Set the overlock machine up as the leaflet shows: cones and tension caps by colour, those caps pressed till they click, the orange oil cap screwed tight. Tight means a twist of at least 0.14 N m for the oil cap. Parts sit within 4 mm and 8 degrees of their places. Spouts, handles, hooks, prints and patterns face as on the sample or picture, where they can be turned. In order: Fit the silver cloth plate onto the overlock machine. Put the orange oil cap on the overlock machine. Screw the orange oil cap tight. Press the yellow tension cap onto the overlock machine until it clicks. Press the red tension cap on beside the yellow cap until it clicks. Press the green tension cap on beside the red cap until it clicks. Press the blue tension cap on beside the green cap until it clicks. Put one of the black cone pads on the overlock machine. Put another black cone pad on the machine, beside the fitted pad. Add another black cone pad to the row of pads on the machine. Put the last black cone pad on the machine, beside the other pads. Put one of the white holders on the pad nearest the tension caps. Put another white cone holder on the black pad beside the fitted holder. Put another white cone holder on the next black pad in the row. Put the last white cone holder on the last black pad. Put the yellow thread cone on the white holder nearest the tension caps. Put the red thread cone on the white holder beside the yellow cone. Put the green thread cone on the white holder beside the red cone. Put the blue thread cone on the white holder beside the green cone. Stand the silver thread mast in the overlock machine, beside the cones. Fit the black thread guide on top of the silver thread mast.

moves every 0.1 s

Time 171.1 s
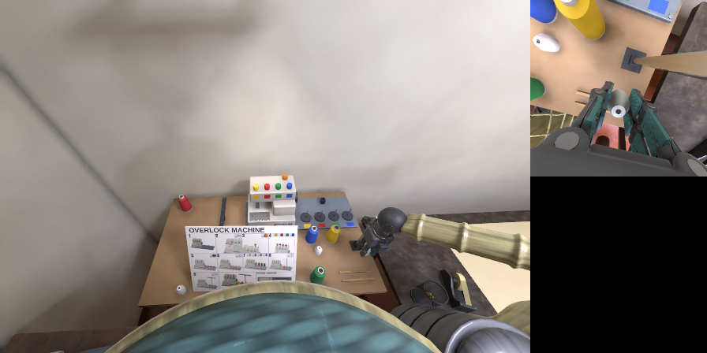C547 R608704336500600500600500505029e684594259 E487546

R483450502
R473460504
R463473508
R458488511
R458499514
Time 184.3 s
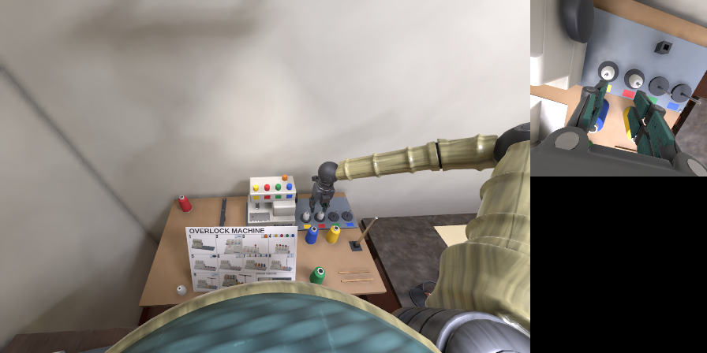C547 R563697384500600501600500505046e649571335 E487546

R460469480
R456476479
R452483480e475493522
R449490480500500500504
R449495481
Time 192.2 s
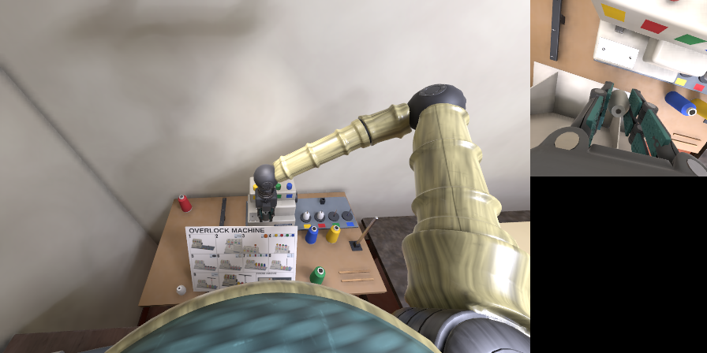C547 R505683363499600500600501505028e609563362 E487546

R553501507e549500474
R553502509e548502472
R554503511e545503470
R553504512
R553505513
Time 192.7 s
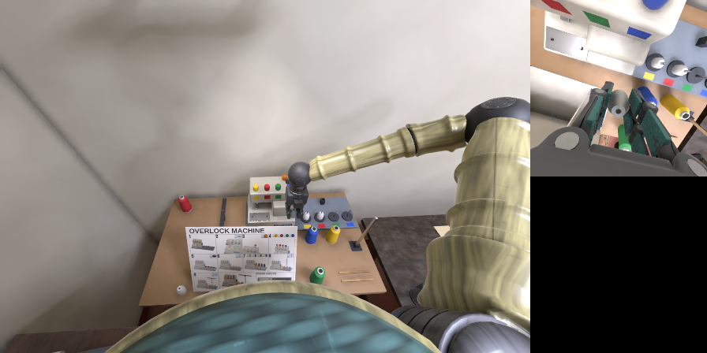C547 R535685369499600500600501505028e636565346 E487546

R551505514
R551509516e532509470
R549512517
R549515518
R547517519
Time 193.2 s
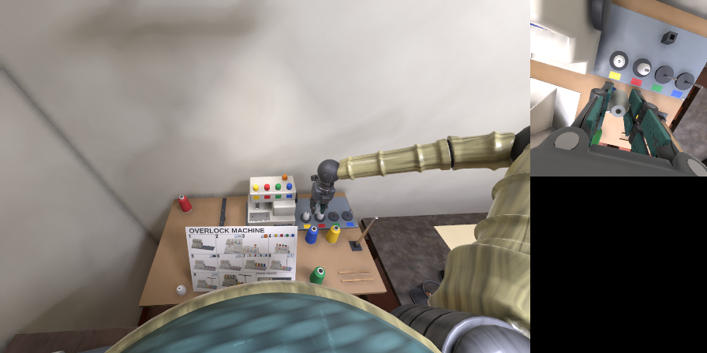C547 R563690378499600500600501505028e653568330 E487546

R545520519
R544521520
R542521520e509510490
R539518520e506510493
R531517516e504507495
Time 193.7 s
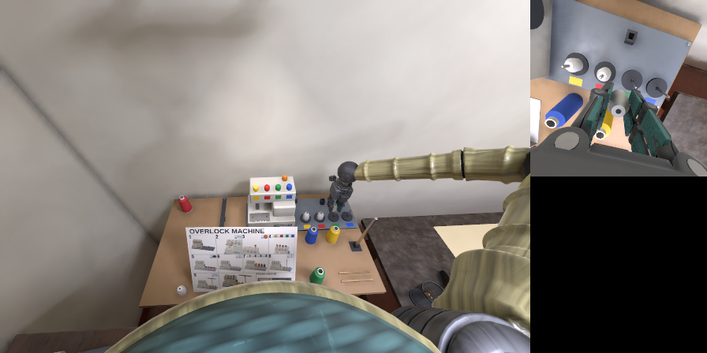C547 R587703389500600499600500505028e659574323 E487546

R520516510
R510511505
R503506502
R499503500
hold
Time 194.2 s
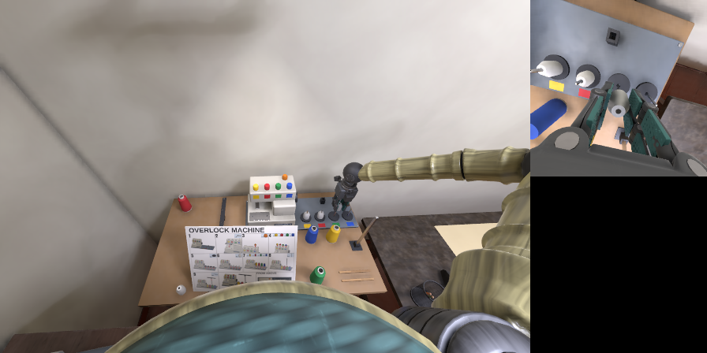C547 R594707392500600500600500505028e658574324 E487546

R499500499
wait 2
R499499500
hold
R498499500
hold
R499499499
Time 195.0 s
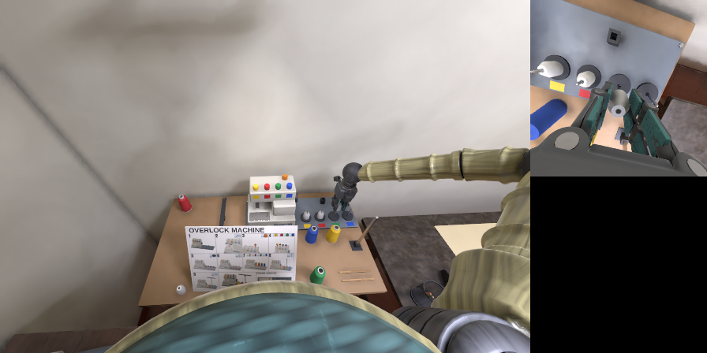C547 R593707392500600500600500505028e658574324 E487546

hold
hold
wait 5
R500500501
R500501501
R499503501
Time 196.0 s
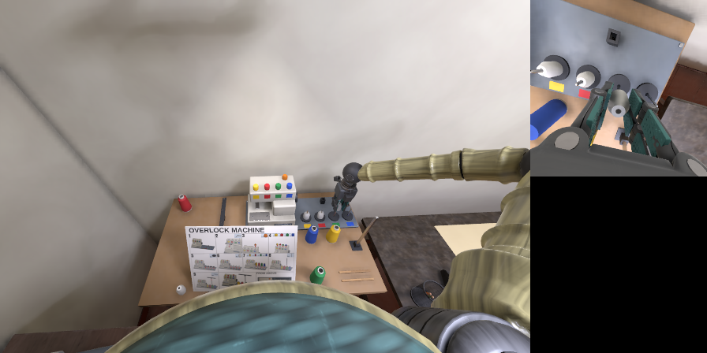C547 R593707392500600500600500505028e658574324 E487546

R499505500
R499507500
R500509500
R500516499
R500523499
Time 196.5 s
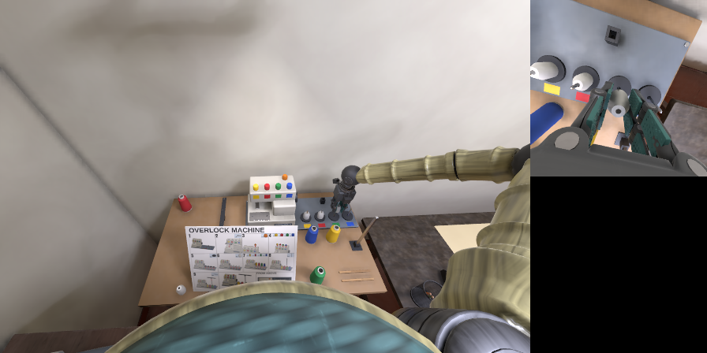C547 R593712392500600500600500505028e656576327 E487546

R499526500
R499524500
R499518500
R499511500501499500514
hold
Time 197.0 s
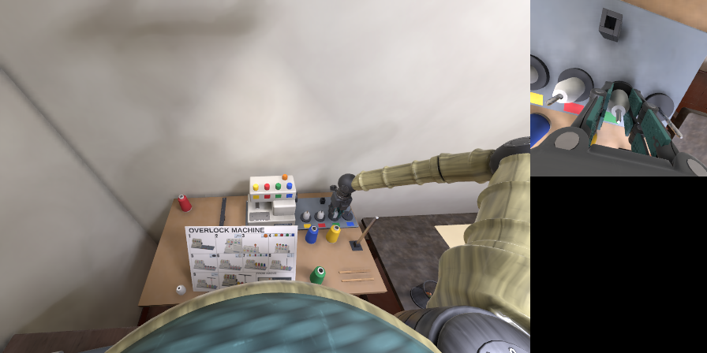C547 R593724392500600500600500505032e651580332 E487546

R500500499500500500500
hold
hold
hold
R499488500
R498476499
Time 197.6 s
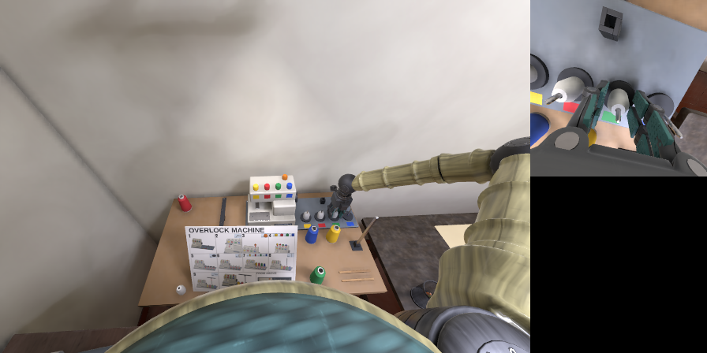C547 R593722392500600500600500505043e652579331 E487546

R494467496500502500500
R487461493500504500500e511489486
R477460489500506500500e509489488
R468462485500507500503e504489494
R463464482499508500500e501488498
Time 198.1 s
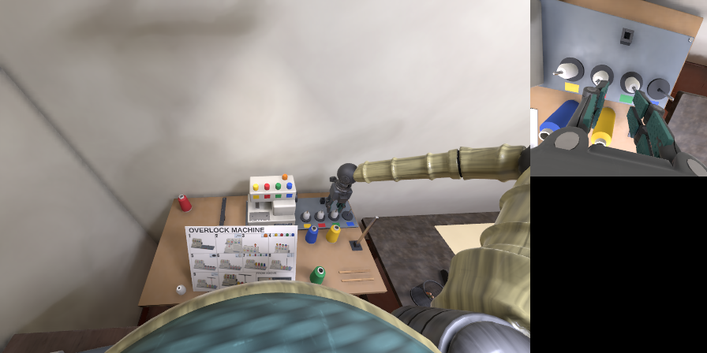C547 R584702388500600501600500497044e657573325 E487546

R461465481499508500500e496488503
R460466480500507500500e494490505
R459468479500507500500e492489508
R459469480499508500500e489486512
R458469479499508500503e486487514
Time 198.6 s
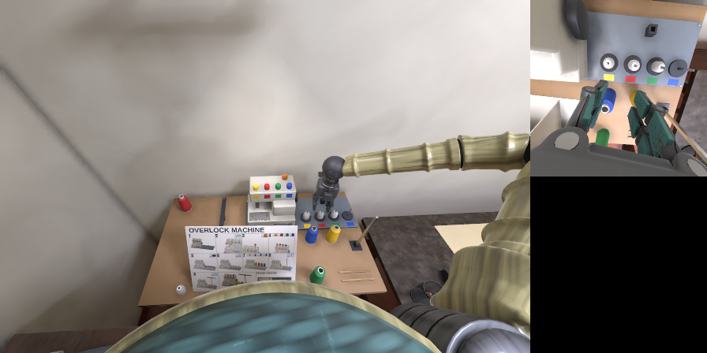C547 R562684377500600501598500482046e654566328 E487546

R457470480499508500500e485487515
R457470480500507500504
R458469479500507500500
R458470479499508501500
R457472479499508501500
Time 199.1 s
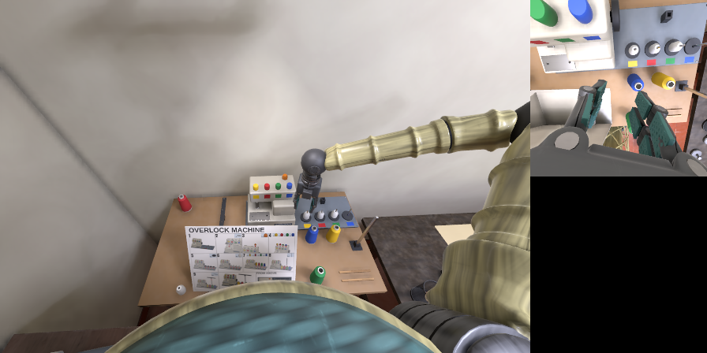C547 R540667366500600501595500468050e644556337 E487546

R456475478499507500503e470484523
R454479478500507500500e466486525
R452485477500508500500e459487528
R451491476499508501500
R450495476499508501500
